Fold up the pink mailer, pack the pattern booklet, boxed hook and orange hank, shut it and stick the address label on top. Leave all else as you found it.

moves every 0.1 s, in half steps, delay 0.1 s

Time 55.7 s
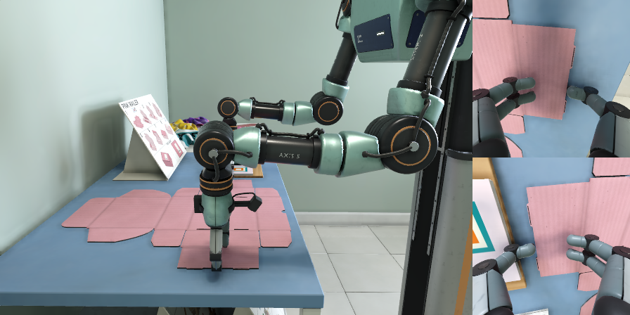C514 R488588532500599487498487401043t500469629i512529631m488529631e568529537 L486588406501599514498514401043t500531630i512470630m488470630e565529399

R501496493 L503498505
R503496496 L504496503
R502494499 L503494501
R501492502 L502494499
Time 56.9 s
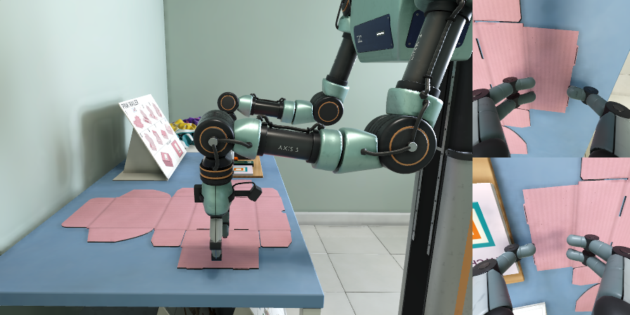C514 R488582530500599486498486401043t500469629i512529631m488529631e568529536 L486582408500599514498514401043t500531630i512470630m488470630e565529400

R502460481496500500500 L503462519504500500500
R502462477491500500500 L503462523509500500500
R501462470487500500500 L502460530512500501500
R501466466485500501500 L503466534513500500500
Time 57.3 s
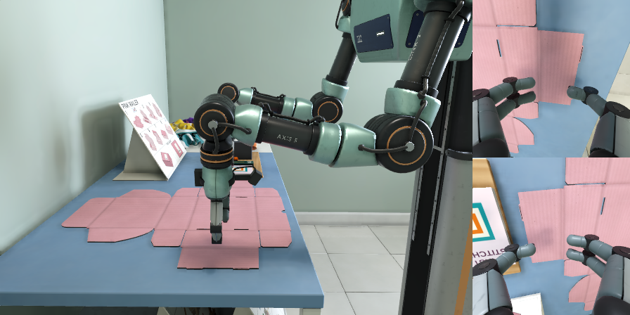C514 R488574526500598482498482402043t500469629i512529631m488529631e567529535 L486574412500598518498518402043t500531630i512470630m488470630e564529401

R500472469487500502500 L503472532513500500500
R501490497497500499500 L503492501504500500500
R501508529508500498500 L498508470494500501500
R493512544512500501500 L489512456489500501500
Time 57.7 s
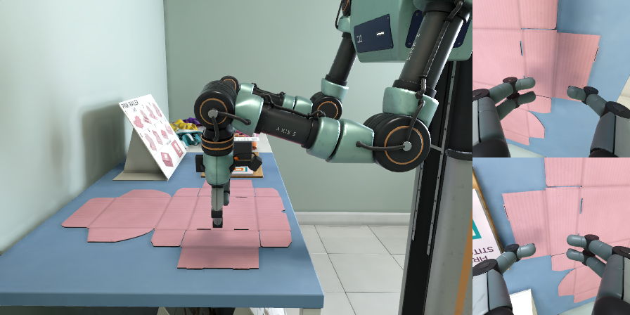C514 R488570522499597476498476403043t500469629i512529631m488529631e566529535 L486570416500597524498524403043t500531630i512470630m488470630e564529401

R476504541509500505500 L474504461490500503500
R445488525505500506500 L448490477494500505500
R421480508504500507500 L421480494497500508500
R412488484503500505500 L411488519498500505500
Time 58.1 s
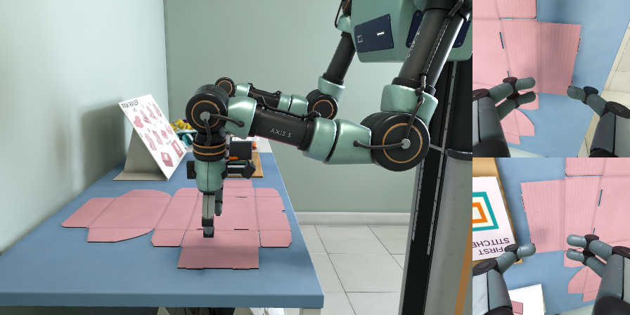C514 R480570529497598482498482402043t500469629i512529631m488529631e558526537 L478570409497598518498518402043t500531630i512470630m488470630e556526399

R412504463504500503500 L413504541496500502500
R425524443505500497500 L426524559495500498500
R439538434504500494500 L442538567496500496500
R460552442504500494500 L462552559496500496500
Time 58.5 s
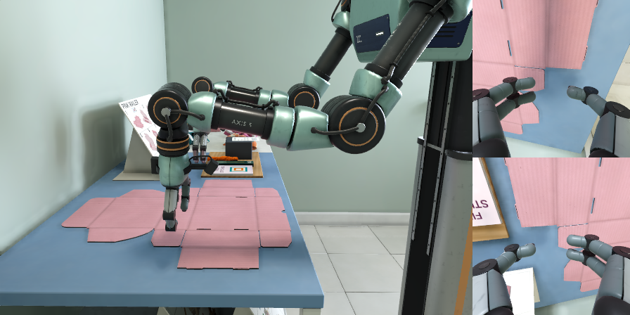C514 R465572523497599484498484401043t500469629i512529631m488529631e546521530 L462572416497599516498516401043t500531630i512470630m488470630e544520406

R479552461 L480552541496500497500
R495536480 L495534521
R501510493 L501510506
hold
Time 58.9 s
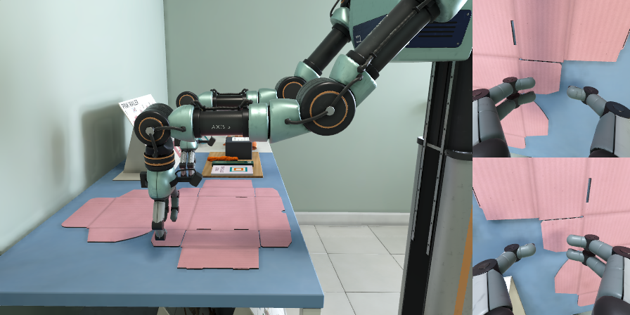C514 R458582514500599486498486401043t500469629i512529631m488529631e538515523 L457582425500599513498513401043t500531630i512470630m488470630e536514412

hold
hold
hold
hold
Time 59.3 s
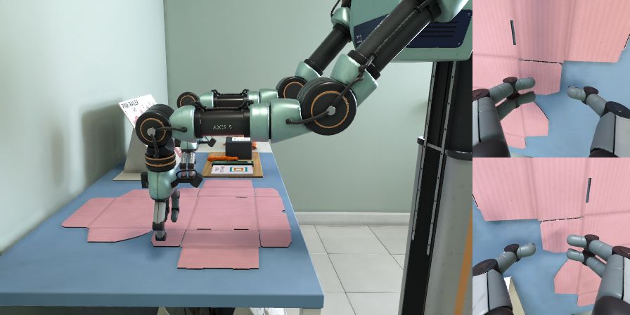C514 R458582514500599486498486401043t500469629i512529631m488529631e538515523 L457582425500599514498514401043t500531630i512470630m488470630e536514412

R503498501 L501498497
hold
L502498499
hold
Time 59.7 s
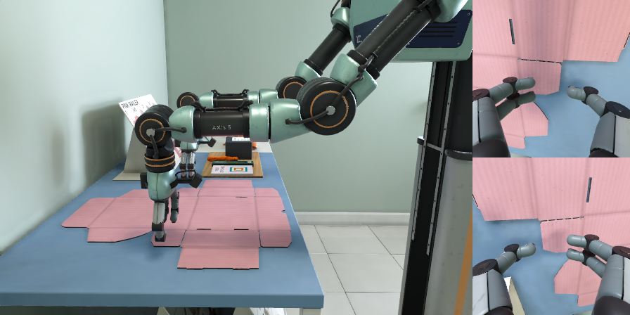C514 R458582514500599486498486401043t500469629i512529631m488529631e538515523 L456582425500599514498514401043t500531630i512470630m488470630e536514412

hold
R531480522 L531480476
R562464548 L560464450
R588470561 L585472433
R594490559 L591492437
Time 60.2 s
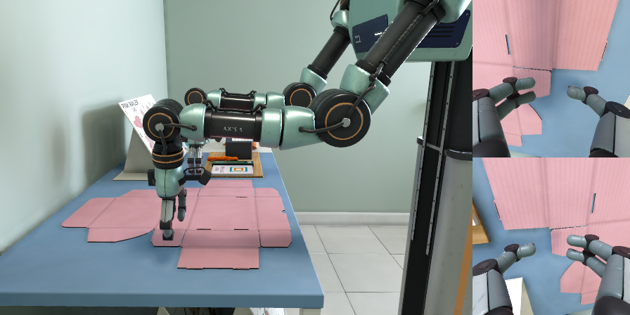C514 R466578520499599486498486401043t500469629i512529631m488529631e545520526 L463578418499599514498514401043t500531630i512470630m488470630e542519409

R595510558 L593510436
R587518555 L585518442
R569522544 L567524456
R544522525 L545524473
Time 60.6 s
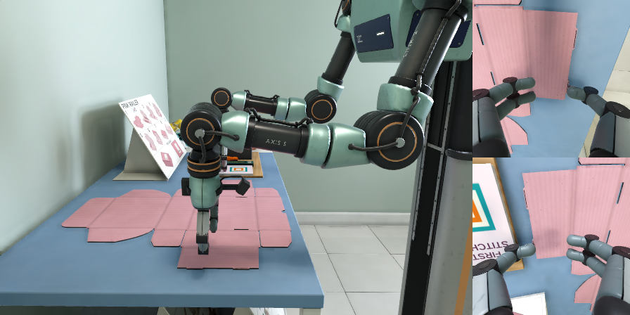C514 R485580532499599486498486401043t500469629i512529631m488529631e563527536 L482580406499599514498514401043t500531630i512470630m488470630e560527399

R521526510 L521524488
R507526501 L507526496
R504518498 L501518502
L501506502
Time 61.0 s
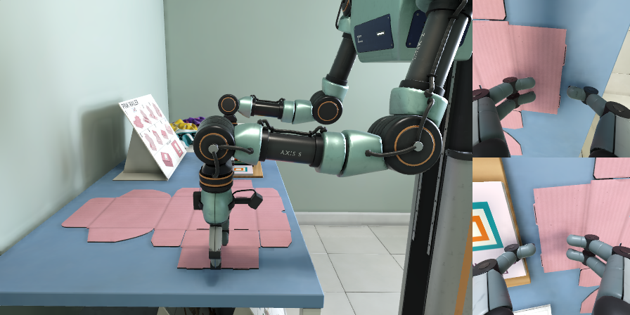C514 R488586534500599486498486401043t500469629i512529631m488529631e568528540 L485586403500599514498514401043t500531630i512470630m488470630e565529396

hold
hold
hold
R499506498 L501504502
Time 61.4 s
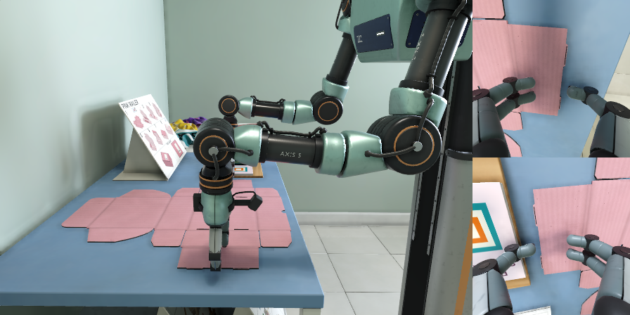C514 R489586534500599486498486401043t500469629i512529631m488529631e569529539 L485586404500599514498514401043t500531630i512470630m488470630e565529396

R499510494 L501510506
R499508489 L501508511
R502504486 L502502513
R502504486 L502498513
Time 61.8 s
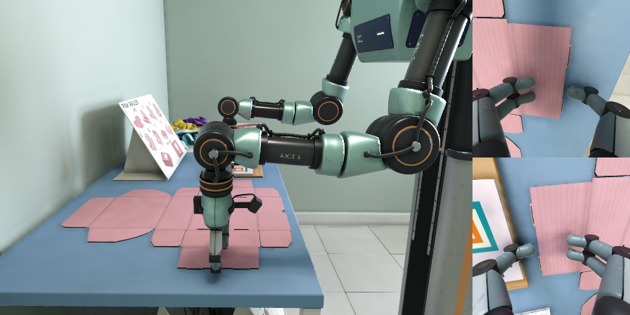C514 R488587532499599486498486401043t500469629i512529631m488529631e568529537 L485588405500599514498514401043t500531630i512470630m488470630e565529398

R502502490 L503498510
R501498493 L502498508
R502496495 L503498505
R503496496 L502496504
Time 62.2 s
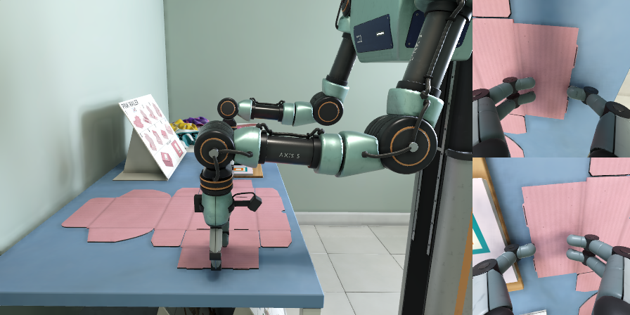C514 R488588531500599486498486401043t500469629i512529631m488529631e568529536 L485588407500599514498514401043t500531630i512470630m488470630e565529399

R504494498 L503494501
R502492499 L502494499
R502492499 L502492499
R501490502 L502490499
